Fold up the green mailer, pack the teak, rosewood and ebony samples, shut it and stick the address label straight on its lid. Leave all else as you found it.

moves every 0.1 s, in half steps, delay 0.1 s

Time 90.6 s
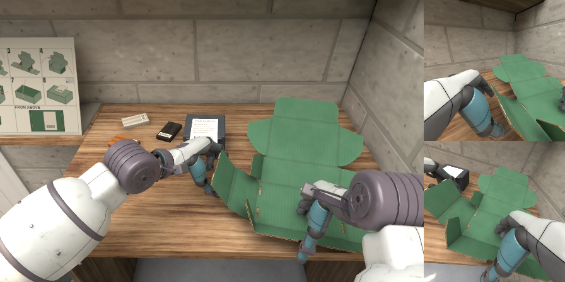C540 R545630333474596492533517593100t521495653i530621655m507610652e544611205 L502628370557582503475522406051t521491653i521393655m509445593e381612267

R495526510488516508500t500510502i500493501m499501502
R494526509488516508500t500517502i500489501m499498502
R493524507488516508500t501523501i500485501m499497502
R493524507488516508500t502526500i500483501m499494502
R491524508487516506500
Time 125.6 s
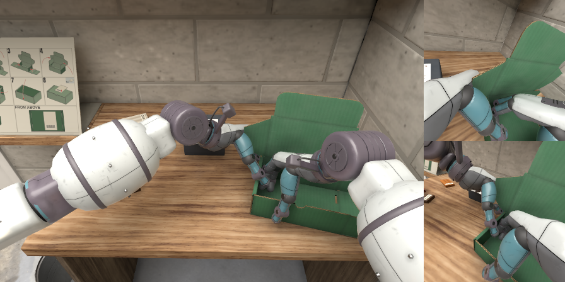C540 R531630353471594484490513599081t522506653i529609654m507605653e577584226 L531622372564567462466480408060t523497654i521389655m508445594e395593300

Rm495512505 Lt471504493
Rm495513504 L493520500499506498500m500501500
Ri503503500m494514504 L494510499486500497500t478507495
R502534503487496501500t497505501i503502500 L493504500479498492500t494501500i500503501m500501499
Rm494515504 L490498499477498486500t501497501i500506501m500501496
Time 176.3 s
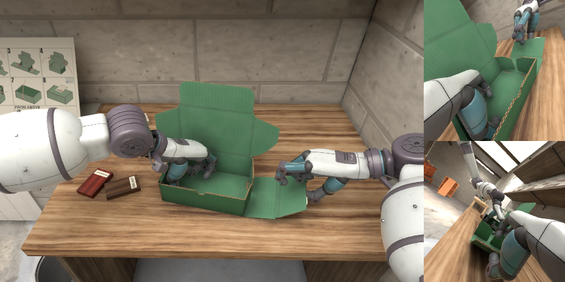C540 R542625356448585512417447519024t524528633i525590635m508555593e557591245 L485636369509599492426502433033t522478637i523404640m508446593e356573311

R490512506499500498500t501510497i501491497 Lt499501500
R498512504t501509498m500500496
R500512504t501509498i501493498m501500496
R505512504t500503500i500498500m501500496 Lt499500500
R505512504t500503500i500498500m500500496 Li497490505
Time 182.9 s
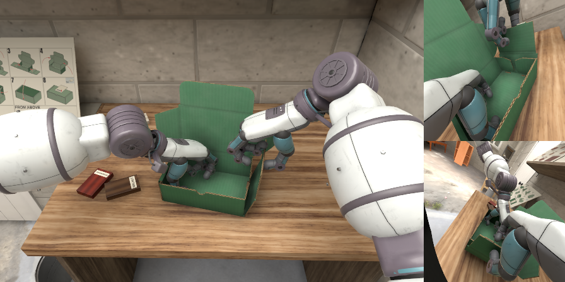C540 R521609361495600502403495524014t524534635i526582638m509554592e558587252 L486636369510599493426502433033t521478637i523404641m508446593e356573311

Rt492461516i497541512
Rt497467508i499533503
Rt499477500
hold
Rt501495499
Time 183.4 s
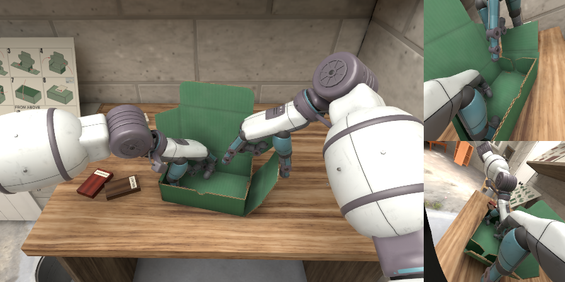C540 R521609361495600502403495524083t521489653i522629653m509554593e558587252 L486636369510599493426502433033t521478637i523404641m508446593e356573311

hold
hold
hold
hold
hold
Li498489504
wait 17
Lt500499500
hold
hold
hold
Lt501502502
Lt502502502i498488504
hold
Lt502503503
Lt501504503
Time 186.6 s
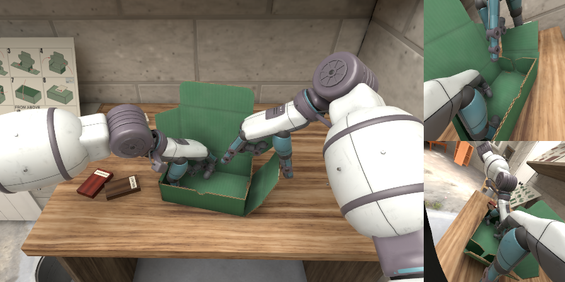C540 R521609361495600502403495524086t522486652i522630653m509554593e558587252 L486636369509599492426502433032t522477637i523404641m508446593e356573311

hold
Lt501505503
Lt501506503
Lt502506503
Lt502507502i497489503
hold
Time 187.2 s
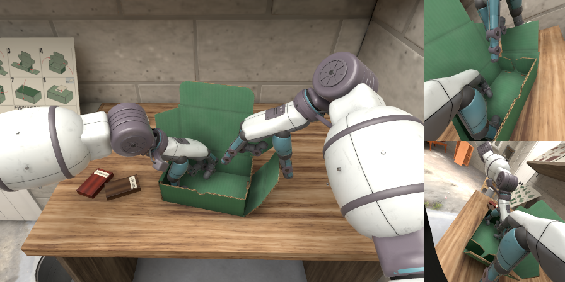C540 R521609361495600502403495524086t522486652i522630653m509554593e558587252 L486636369508599492426500433032t522478639i523404641m508446593e356572312

Lt502508503
hold
Lt503508502
Rt500501500
Lt503509502
hold
hold
Lt502506501
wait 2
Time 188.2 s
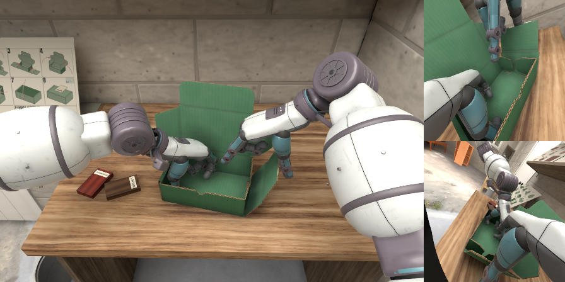C540 R521609361495600502403495524085t522486652i522630653m509554593e558587252 L486636369508599492426501433035t524481638i523404641m508446593e356572312

Lt501504501
Rt500501500 Lt501503500
Lt500502500
hold
Rt500501500
Rt500499499 Lt499501500
Rt499497498 Lt499500500
Rt499496498
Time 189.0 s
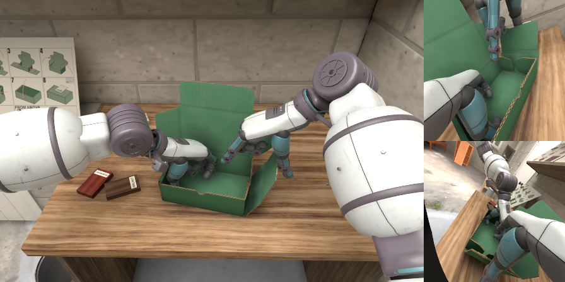C540 R521609361495600502403495524088t521484650i522630653m509554593e558587252 L486636369509599492426502433036t524481637i523404640m508446593e356573311

Rt499495498
Lt499500500
Rt500501501
Rt501505503
Rt501505503
Rt501504502 Lt498500500
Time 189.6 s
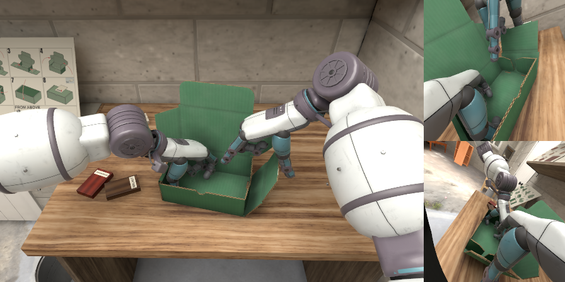C540 R521609361495600502403495524087t521485651i522630653m509554593e558587252 L486636369510599492426502433036t524481637i523403640m508446593e356573311

hold
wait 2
R503506505498500501500t500505501i500496501
R509504506498506504500t500503501i500498501
R516500506495514508500t500506501i500496501
R519500504496518509500i500498501
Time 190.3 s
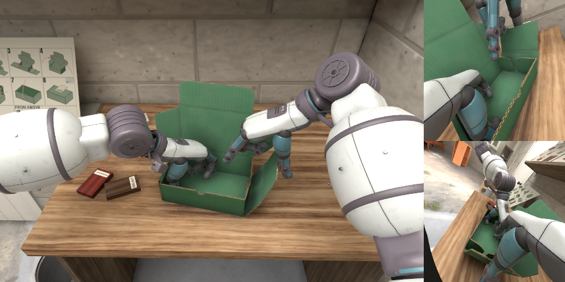C540 R522609361492600501404493528080t522490653i522627654m509554593e558587251 L486636369510599493426502433035t522480637i523403640m508446593e356573311

R521498503498520511500t500502501i500496501 Li498490504
R519498504498518511500t500500501i500496501
R520498506496518509500t500502501i500493501m500500498
R520500506496518509500t500507502i500491502m500499496 Lt500500501
R520500506496518509500t500500499i500499500m499500500
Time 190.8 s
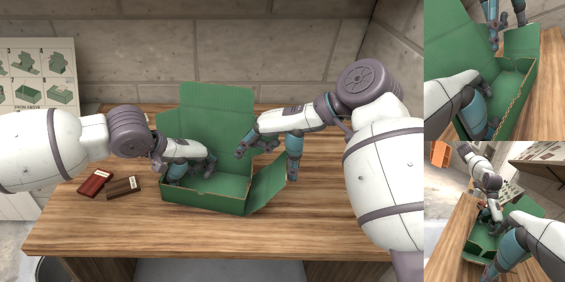C540 R527607361484599500411485544071t522495654i522617656m509554591e559589247 L486636369510599492426502433035t522480637i523404640m508446593e356573311

R519498504496518509500t500500499i500499499m500500502
R519498504495518510500t500500499i500501499
R521500503495518510500t500503499i500498499 Li498491504
R522500505496518509500t500505500i500497500
R520498506496520509500i500496500
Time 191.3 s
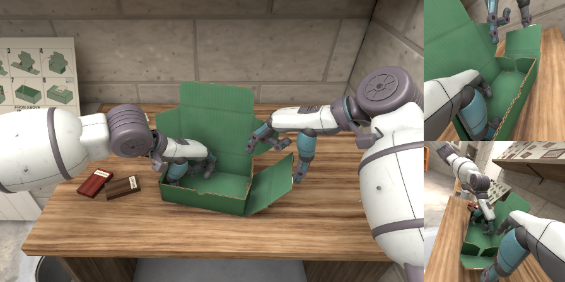C540 R531605361475597500421479558066t522498653i522615655m509554593e559591243 L485636369509599492426502433035t523480637i523403640m508446593e356573311

R519498504496520509500t499505500i499496500
R519500504496518509500i500496500
R519500504496518509500t500505500i500496500
R519498504496518509500t500504500i500496500
R521500503496518509500t500504500i500496500
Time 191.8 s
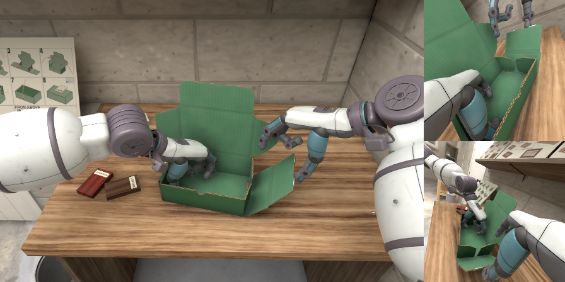C540 R535604361467594502434475571056t521505653i522609655m509554593e559593238 L486636369509599492426502433035t523480637i523404640m508446593e356573311

R522500505496518509500t500504500i500496500
R519498504496518509500t500504500i500496500
R519498504496518509500t500504500i500496500
R519500504496518509500t500505500i500496500e490514485 Lt501500500
R519500504496518509500i500496500 Li498492504
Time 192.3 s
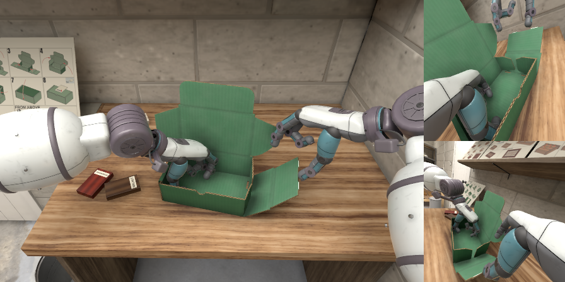C540 R540602361460591506449472582047t521511653i522602655m509554593e558596234 L486636369509599492426502433035t523480637i523404640m508446593e356573311

R519502504496520509500t500504500i500496500
R521508503498524511500t500504500
R523516502499530513500t500501500
R523520502500534514500t500505500i500495500m500500498
R524524504501536513500t500501500i500502500m499500500
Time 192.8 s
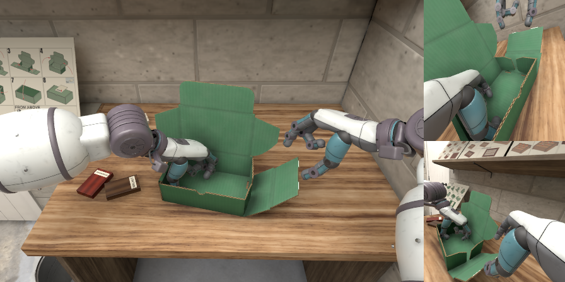C540 R544603361453587513470470590041t521515653i522598655m509554593e556599229 L486636369510599492426502433035t523480637i523404640m508446593e356573311

R524530504501536513500
R521534503500534514500i500503500m500500501
R512550504495532515500t500498500i500502500
R503564505494530516500t500499500i500500499 Lt499500500
R492568505495530518500e436534474
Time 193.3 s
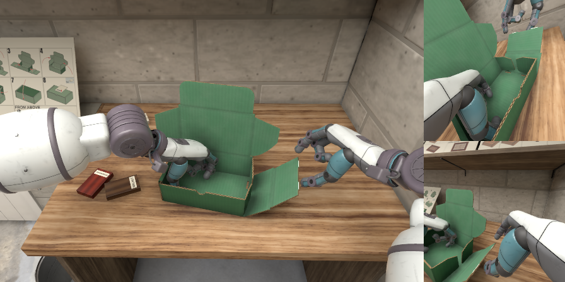C540 R548612362447580528505470595041t521516653i522600655m508554593e545609219 L486636369510599492426502433035t523480637i523404640m508446593e356573311

R484560505498528520500t500502500i500499500e426536474
R475550502505528523500t500503500i500498501
R471544499509528525500t500507499i500494500m500500497
R466532498515524524500t500502500i500498500m500501500e429528455
R461522499520520520500t500502500i500498500m500500501e451518448
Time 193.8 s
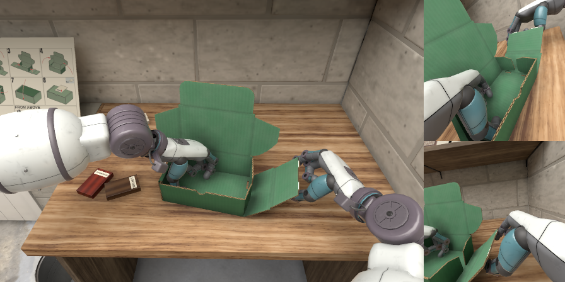C540 R541623362440566545534470589034t521520653i522596654m509554591e525617210 L486636369510599492426502433035t523480637i523404640m508446593e356573311

R460512497525518517500t500506500i500494500m500500499e466514443
R457502496529512515500t501509499i501491499m500499496e477510448
R454494498530502509500t501513498i502487498e502502458 Li498491504
R454484503529494501500m500500496e521496473
R465486505523488488500m500500496e523494492 Lt499500500
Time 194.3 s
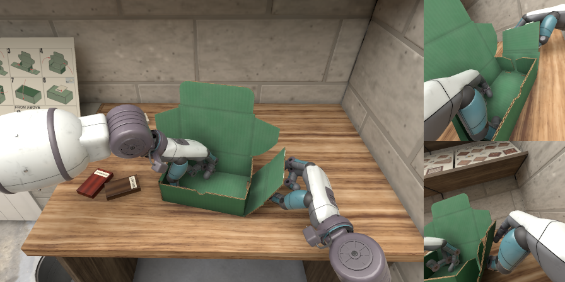C540 R530620362438547563543453577016t521532652i523583653m509554588e523618199 L486636369510599493426502433034t523480637i523404640m508446593e356573311

R474492504519482478500t500493502i499507502m500500503
R477490505518480472500t500489503m500499505
R480492506516482473500t500488502
R487496506511488484500m500501503
hold
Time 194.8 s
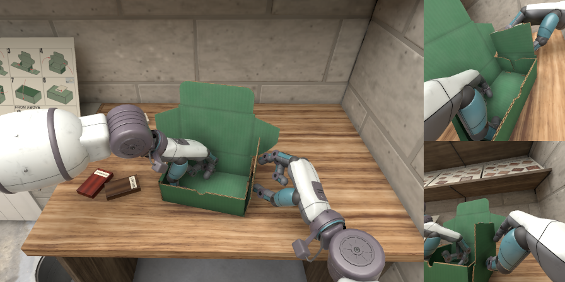C540 R524617362440550562520435573029t520523654i522590655m509553591e526618201 L486636369510599493426502433034t522480637i523404640m508446593e356573311

Li498490504
Rt502499501
R500504504499498498500t502500501
R496502505500490488500t502501500 Li498490505
R492500505502482477500t502502500
R488498508502476473500t501503499
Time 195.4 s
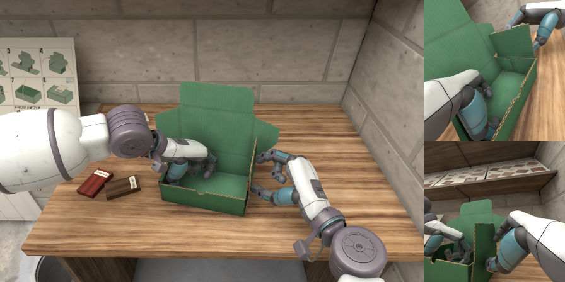C540 R523617362440553559513433573029t522523654i522591655m509554593e529616203 L486636369510599493426502433034t522480637i523404641m508446593e356573311

R487498509502474473500t500503499 Lt501500502
R487498509503474472500
R485498507503474472500i500499500
R485498507502474473500t499500500 Lt502501502
R487500509501474471500i500499499 Li498490504
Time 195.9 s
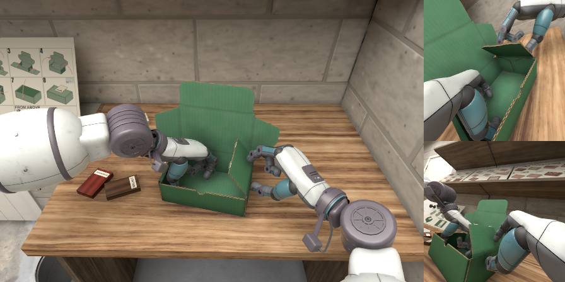C540 R520616362443566549479431570026t522526653i522591655m509554593e541611210 L486636369509599492426502433034t522479638i523404641m508446593e356573311

R485502507498476471500 Lt502501502i498490503
R488504508494478468500
R487504506491478468500i500499500
R488506508490480469500i500499500 Lt503502502
R488506508490482469500t500502500
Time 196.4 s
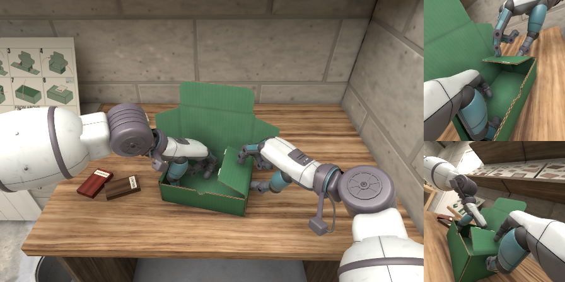C540 R517616362456582536448444564027t521526653i522591654m509554593e553604218 L485636369509599492426501433033t522478638i523404641m508446593e356572312

R488508508490484469500t501506499i501495499m500500498
R488508508488486467500t501512498i501489499m500499496 Lt503503503
R490512506487488465500t501506499i501495500
R491512508487490465500t501504500i500498500m500500496 Lt504504503
R491512508487490465500 Li498490502
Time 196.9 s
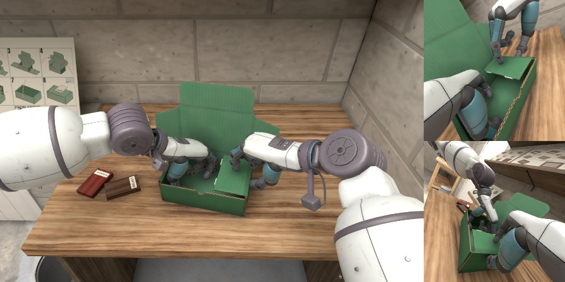C540 R515618362479595524427469561019t521530652i523586654m509553589e561596228 L485636369508599492426501433033t522478639i523404641m508446593e356572312

R491514508489492464500t500505500i500497500 Lt504504502
R493514507491494463500t501507499i501496500
R494516506492496465500t501508499i501494500 Lt504505502i498491502
R494514506490494466500t501508499i501493499
R494516506489488476500t500504499i500497499
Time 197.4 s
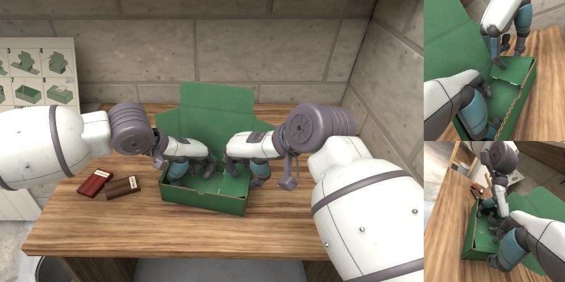C540 R515620362509598515419499558016t521533653i523584654m509554587e564591237 L485636369508599491426500433033t523478639i523404641m508446593e357572312

R497520507487480487500
R500526507483472499500t501505499i500497499 Lt505506503
R504524510483472506500i500497500 Lt505506502
R503518508488482508500t501506499i500496500
R502510506495492503500t501507499
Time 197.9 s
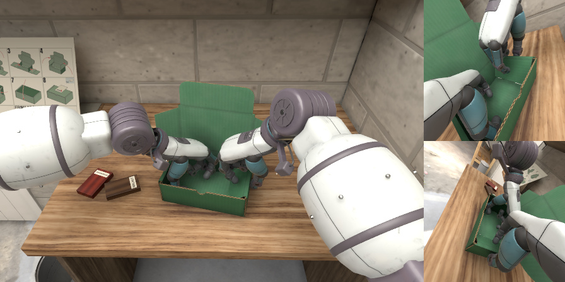C540 R515624362514599507409510540013t521535652i523581653m509554587e564586246 L485636369508599491425500433034t523479638i523404640m508446593e357572312

Rt501508499i500496499m500501499 Li497491503
Rt501509499i501495499m500501498
R499508506t501510498i501493498m500501497
R500518504500496504500t501511497i501492498m500500496 Lt503505502
R502526506502492506500t501512497i501491498m500500496 Lt502504502
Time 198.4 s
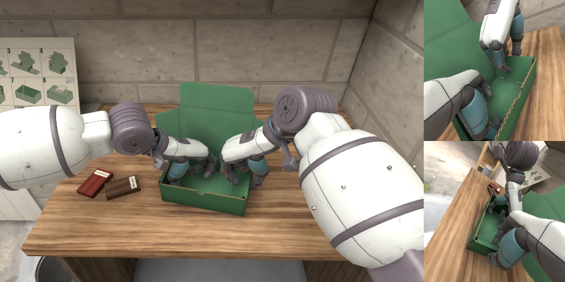C540 R516624362514599506408510539010t521537653i523580654m509555585e564586247 L486636369508599491426500433034t524480638i523404640m508446593e357572312

R502524506500498504500t501512497
R500516504499504503500t502513497i501494499m500500499 Lt501503502
R500514504498508501500t502514497i501494499m500500501 Li497492504
R503514505498510501500t502515496i501492498 Lt500503502
R503516505500510500500t503516496i501490498 Lt500503501
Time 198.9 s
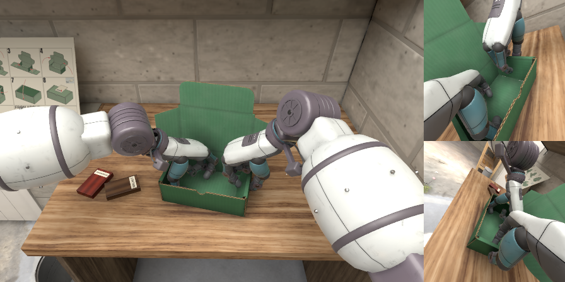C540 R516626362512599507408508539006t521539652i524575653m509555581e564587245 L486636369508599491426500433034t524479638i523404641m508446593e356572312

R503516505499510498500t503517495i501489497 Lt499503501
R505516504499510498500t504518495i502488497
R505516504499510498500 Lt499503501i498492503
R508516505498510501500t505520494i502486496
R508518505498510501500 Lt499503501
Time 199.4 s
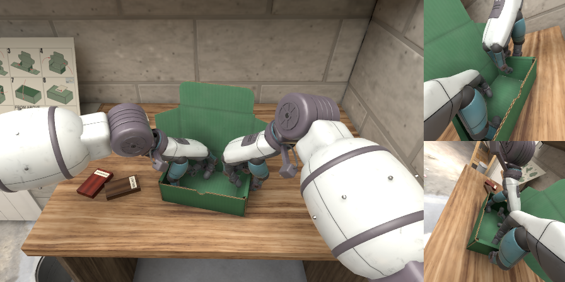C540 R516626362513599506412509547005t520540652i524576653m509555582e564588244 L486636369509599492426501433034t523479638i523404641m508446593e356572312

R508518505499510498500t506521494i502484495m500500499
R508518505498510497500 Lt498502501i498493503
R508518505499508498500t507522493i503482494m500500498
R508518505t508523492
Rt508524491i503481493m500501499
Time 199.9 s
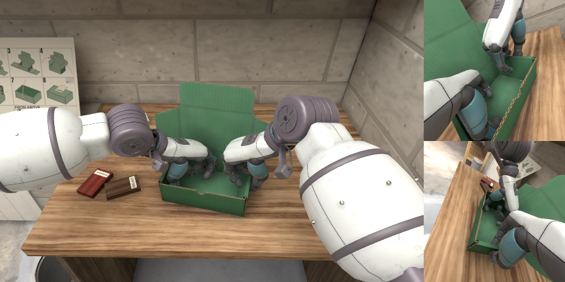C540 R517626362513599505415508552004t519541652i525575653m509555580e564588242 L485636369509599492426501432034t523479638i523403641m508446593e356573312

R508518505
Lt498502500
Li498494503
Lt497501500
hold
Rt509524491m500500499
Lt498500500
hold
R508514505
R507510503 Lt499499500
R505504504
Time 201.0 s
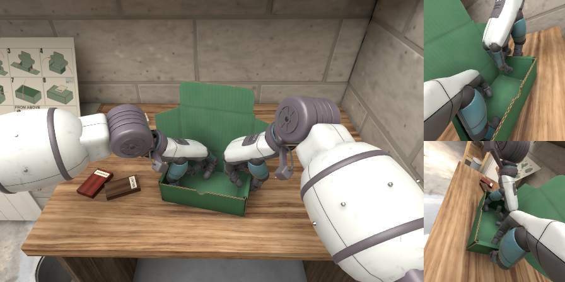C540 R517626362513599505415508552004t520541652i525576653m509556579e564588242 L486636369509599492426502432034t522479637i523403641m508446593e356573311

R506502506 Li498495503
Rt510524491
R505502504
hold
hold
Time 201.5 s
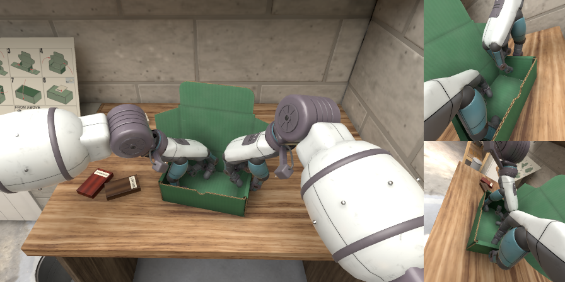C540 R517626362513599505415509552004t520541652i525576653m509556579e564588243 L486636369509599492426502433033t521478637i523404640m508446593e356573311

hold
R507502503500502507500 Lt500499500i498494504
R509500504501502513500
R509500504504502517500
R508500502504502517500 Lt501500500i498493504
R507500503505502518500
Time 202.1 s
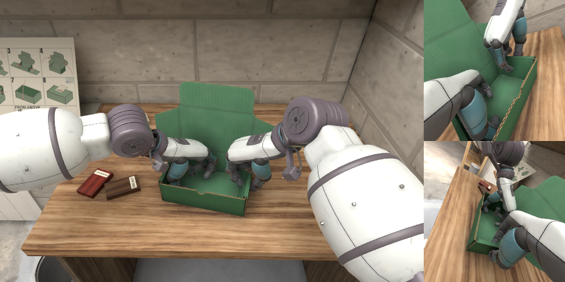C540 R518626362504600507415500552002t521543651i526574653m509556579e564589240 L486636369510599492426502433032t521478637i523405640m508446593e356573311

R507500503505502518500t510523491i502481493 Li498492504
R504498502505502518500t508522492 Lt500501500
R501498502504502517500i501485495 Lt499501500
Lt500501501i498491504
R499500503
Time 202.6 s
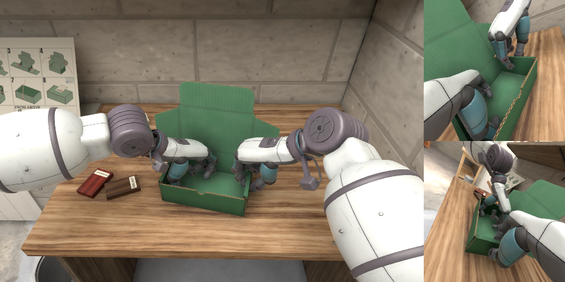C540 R518626362489599510416486553000t523546651i525570652m509556579e563592236 L486636369510599493426502433032t522478637i523405640m508446593e356573311

Lt500501502i497490504
Lt500502502
hold
Lt501503503
hold
R496502505497500492500 Lt501504502i498490503
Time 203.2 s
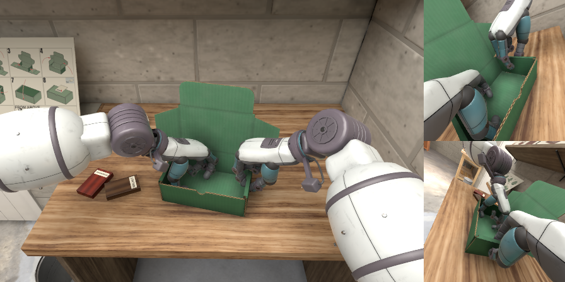C540 R518626362489599510416485553000t523546651i525570653m509556579e563592236 L486636369509599492426501433031t522477638i523405641m508446593e356572312

R494506506495498484500
R494508506493496481500
R494510506492496479500 Lt501505501i498490503
R493514504492498477500
R493516504492498477500 Lt501506501
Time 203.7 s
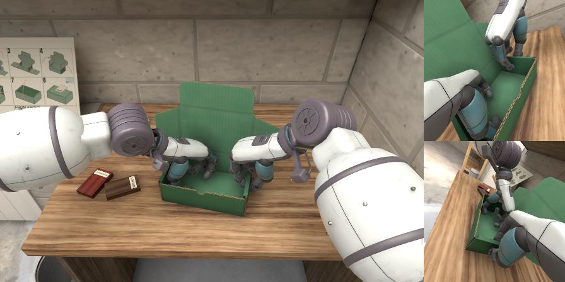C540 R518626362506600506414502550000t523546651i525570652m509556579e564588242 L486636369509599492426501433032t522477638i523404640m508446593e356572312

R493518504490498478500
R493520504490496478500
R493524504490496478500 Lt500505501
R493526504492498479500
R495526503494498487500t501523491i503484493 Lt500504501
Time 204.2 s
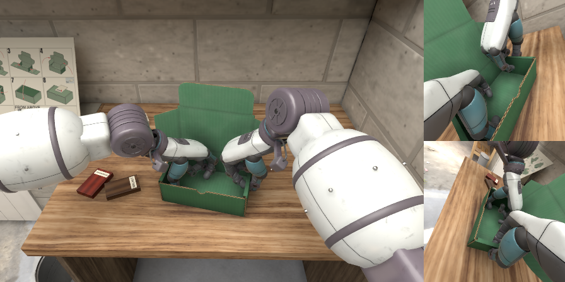C540 R518626362525597500415522547000t523544652i525568652m509556579e563585249 L486636369509599492426501433033t522479637i523403640m508446593e356572311

Lt500504501
R501524502498500497500 Li498491504
Lt499504501
hold
Lt499504500
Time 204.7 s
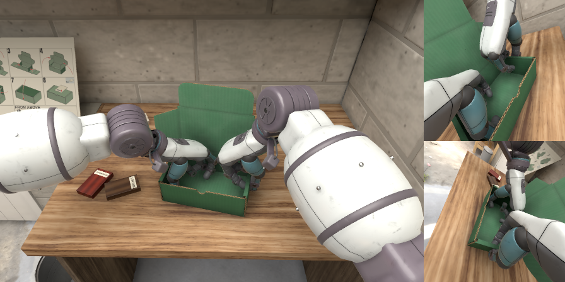C540 R517626362528596500415524547000t522543652i525567651m509556579e563585250 L485636369509599492426502433034t522479637i523403640m508446593e356573311

hold
R499526503496500498500 Lt499503500
R499530503494500494500 Li498492504
R499534503495500492500
R499536503495500492500
R501536502
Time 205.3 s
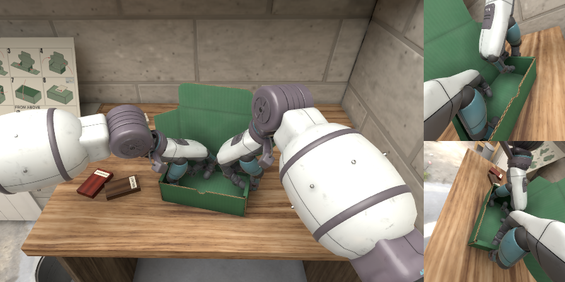C540 R517627362532595498416529547000t520542652i526566650m509556579e562584251 L485636369510599493426502432035t521480637i523403640m508446593e356573311

Lt500502500
R503532501496500498500
Lt501502500
Li498493505
hold
R504528502497500499500
R504524502499496503500 Lt501502500i498493504
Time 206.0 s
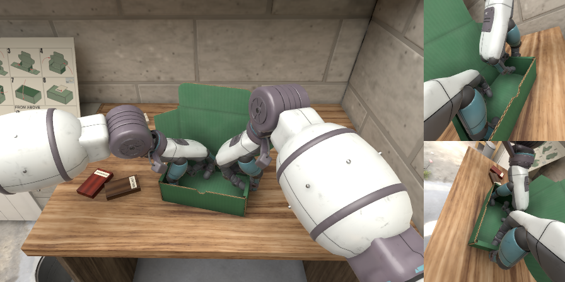C540 R517628362532595498416529546000t520542652i526565650m509556579e562584252 L486636369510599493426503433036t522482636i523404641m508446593e356573311

R506520501499494506500i502488496
R506514501500492507500
R506510501501492509500t504521493i502490497
R506506501502492511500t503516495i501494498 Lt501501501
R504502502502492511500t502510497i500497499
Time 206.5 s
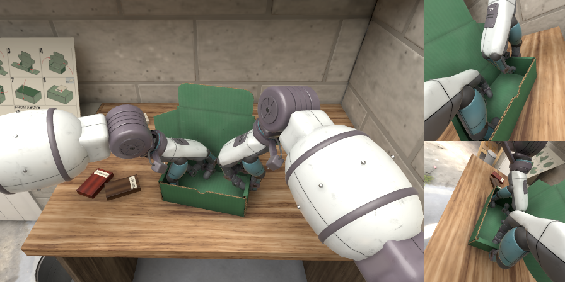C540 R517627362525597502411522541000t521543652i526567651m509556579e564585249 L486636369510599493426503433037t522483637i523405641m508446593e355573311

R504494502501492509500t500503499i500498499
R504480502503492508500t499500500i500499500 Lt501501500
R502458503503496508500t500499500
R503444501501500509500t500499500i500499499 Lt501501500i498491503
R506448501499504513500
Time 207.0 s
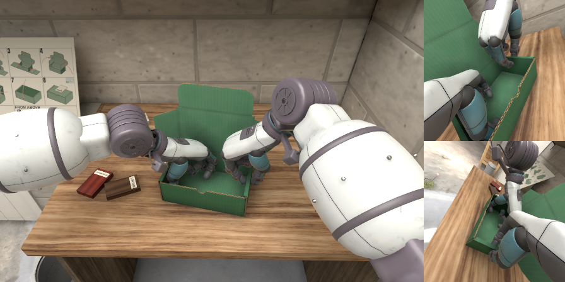C540 R517620362518598506408514537001t520541652i525569652m509556579e565584248 L486636369510599493426502433037t523483637i523405641m508446593e356573311

R507464500497512514500
R507486500495520518500t500497500i499504501m500500502 Lt501502500i498491503
R506500501492528521500t501497501i499507503m500498508
R508506505493532523500i499507503m500499505
R508508505492532521500i499507503m500499511e488526474 Lt501502501
